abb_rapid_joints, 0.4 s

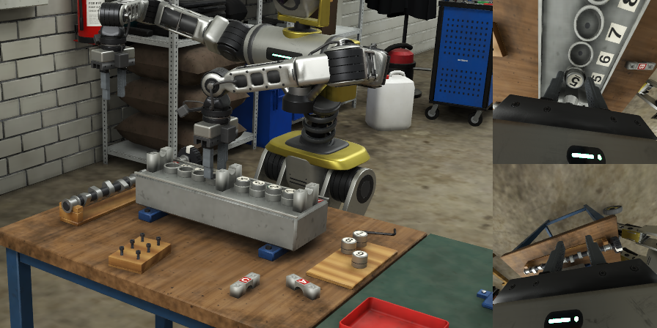R joints 133 70 -124 109 -75 92 -56, 389 -350 227, 0 0 -100, -100 0 0, 40. L joints 103 25 -108 97 100 -76 -14, 443 77 131, 0 0 -100, -99 -13 0, 42. Torso joints 394. Base. Camera 1742 1293 738, -72 -62 -31, -66 75 4
T_ROB_R: MoveAbsJ [132.9,70.5,-124.1,108.8,-75.0,92.4,-55.5], vmax, fine, tool0;
T_ROB_R: g_MoveTo 40.0;
T_ROB_L: MoveAbsJ [102.8,25.1,-108.0,96.7,100.4,-76.4,-14.0], vmax, fine, tool0;
T_ROB_L: g_MoveTo 41.6;
Set_torso [394.5];
Set_base [0.0,0.0,0.0];

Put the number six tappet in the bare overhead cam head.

T_ROB_R: MoveAbsJ [133.0,70.4,-124.1,108.9,-75.0,92.4,-55.5], vmax, fine, tool0;
T_ROB_L: MoveAbsJ [106.0,27.6,-106.4,97.9,103.2,-79.5,-15.5], vmax, fine, tool0;
